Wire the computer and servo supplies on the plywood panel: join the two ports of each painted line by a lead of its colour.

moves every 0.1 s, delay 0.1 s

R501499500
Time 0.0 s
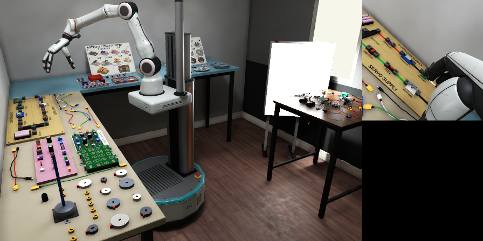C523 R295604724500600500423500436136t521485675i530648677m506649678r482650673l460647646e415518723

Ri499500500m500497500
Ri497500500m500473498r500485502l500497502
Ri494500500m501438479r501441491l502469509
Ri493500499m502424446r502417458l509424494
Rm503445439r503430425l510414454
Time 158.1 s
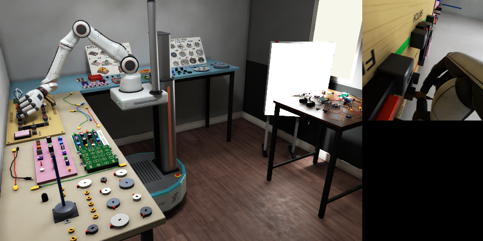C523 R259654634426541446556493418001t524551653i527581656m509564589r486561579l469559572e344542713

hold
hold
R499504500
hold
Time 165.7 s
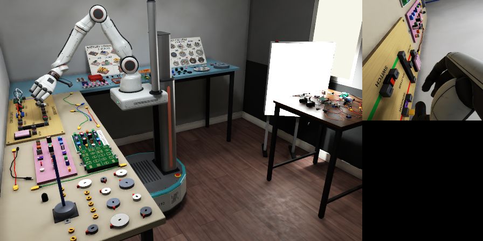C523 R289640653445576466532482407013t524542655i525591657m509562605r486557594l469555585e377518724

R529493536503511484500
R526496538503511484500
R522499540503512484500
R519501542503512484500
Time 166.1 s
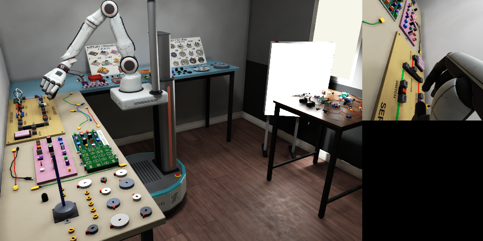C523 R301639670459588477511480403013t524542655i525591657m509562605r486557594l469555585e391513730

R517503543503512484500
R515505545504512485500
R513507544504512485500
R512507545504512485500
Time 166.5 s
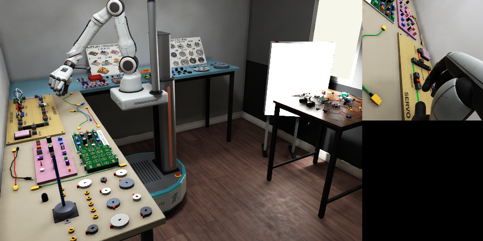C523 R307641687473595485492483402013t524542655i525591657m509562605r486557594l469555585e396512733

R511509545504512485500
R511511543504512485500
R510516537504510487500
R508520531504507490500
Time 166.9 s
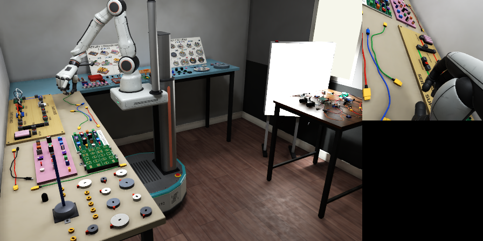C523 R313645707492599492472490404013t524542655i525591657m509562605r486557594l469555585e394513735

R505522518504504493500
R503521508503502496500
R501513503
R501504501
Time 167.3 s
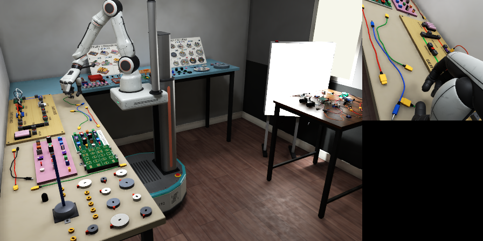C523 R315655714501600495466496406013t524542655i525591657m509562605r486557594l469555585e387514737

hold
hold
hold
hold
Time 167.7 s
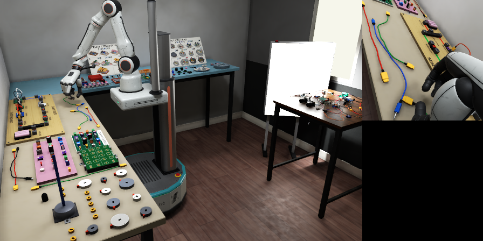C523 R315655714500600496466496406013t524542655i525591657m509562605r486557594l469555585e388514737

R500500500
hold
R500500500
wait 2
R502508499499498497500
R504516497498496494500
R504521497498495492500
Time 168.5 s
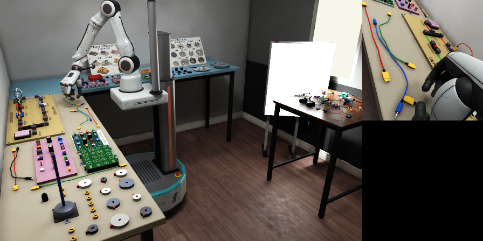C523 R316659713505600495469497405013t524542655i525591657m509562605r486557594l469555585e382516738

R502521498498496493500
R501518499499498496500
R501512500
R501505500
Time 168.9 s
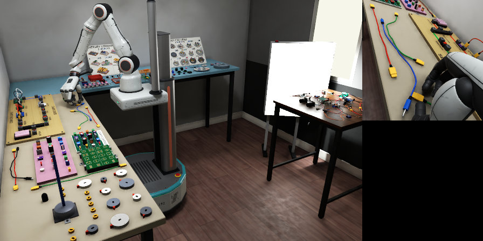C523 R317667712513599494473497404013t524542655i525591657m509562605r486557594l469555585e371520739

hold
hold
Rt500503500i500497500
Rt500506500i500495500
Rt500505500i500495500
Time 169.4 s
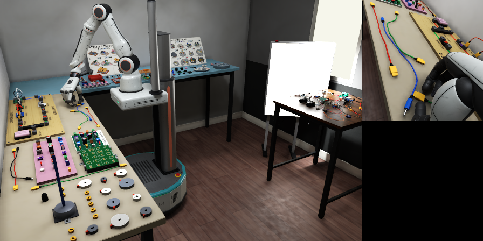C523 R317667712512599494473497404009t524545655i525589657m509562605r486557594l469555585e371520739

Ri501494500
Rt500502500i501494499
Rt500502500i501494499
Rt500503500i500495500
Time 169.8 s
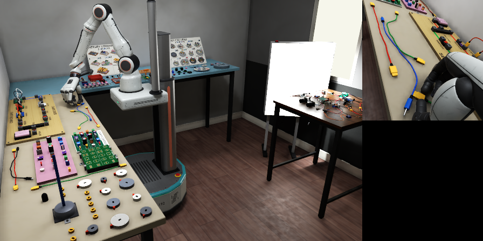C523 R317667712512599494473497404003t524548655i526583657m509562605r486557594l469555585e371520739

Rt500503500i500498500
Rt500501499i500498499r500500499l501500499
Rt501503498i501496497m500500496r500500496l501501497
Rt501505497i501494496l501501496
R501497500t501503498i501496498m500500495r500500496l501501496
